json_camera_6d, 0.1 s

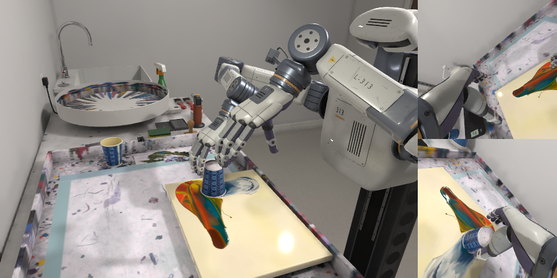R 15 75 880, -1 91 41, -83 22 -52, 90, tips 15 -5 124, 21 99 125, 4 99 125, -12 100 122, -28 99 105. L 77 26 610, -1 91 42, 95 -13 30, 96, tips 15 12 123, 21 -106 124, 4 -106 125, -13 -107 122, -28 -104 102. Base. Camera 1366, 1 -91 -42
{"right": {"position": [0.015, 0.075, 0.880], "rotation": [0.562, 0.348, -0.750, -0.827, 0.223, -0.517], "gripper": 0.090, "thumb": [0.015, -0.005, 0.124], "index": [0.021, 0.099, 0.125], "middle": [0.004, 0.099, 0.125], "ring": [-0.012, 0.100, 0.122], "little": [-0.028, 0.099, 0.105]}, "left": {"position": [0.077, 0.026, 0.610], "rotation": [-0.326, -0.399, 0.857, 0.945, -0.126, 0.301], "gripper": 0.096, "thumb": [0.015, 0.012, 0.123], "index": [0.021, -0.106, 0.124], "middle": [0.004, -0.106, 0.125], "ring": [-0.013, -0.107, 0.122], "little": [-0.028, -0.104, 0.102]}, "base": [0.000, 0.000, 0.000]}

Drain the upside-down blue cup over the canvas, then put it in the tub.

{"right": {"position": [0.015, 0.081, 0.882], "rotation": [0.563, 0.348, -0.750, -0.827, 0.223, -0.517], "gripper": 0.090, "thumb": [0.015, -0.006, 0.125], "index": [0.021, 0.099, 0.125], "middle": [0.004, 0.099, 0.125], "ring": [-0.013, 0.100, 0.122], "little": [-0.028, 0.099, 0.105]}, "left": {"position": [0.077, 0.026, 0.610], "rotation": [-0.326, -0.399, 0.857, 0.945, -0.126, 0.301], "gripper": 0.096, "thumb": [0.015, 0.012, 0.123], "index": [0.021, -0.106, 0.124], "middle": [0.004, -0.106, 0.125], "ring": [-0.013, -0.107, 0.122], "little": [-0.028, -0.104, 0.102]}, "base": [0.000, 0.000, 0.000]}
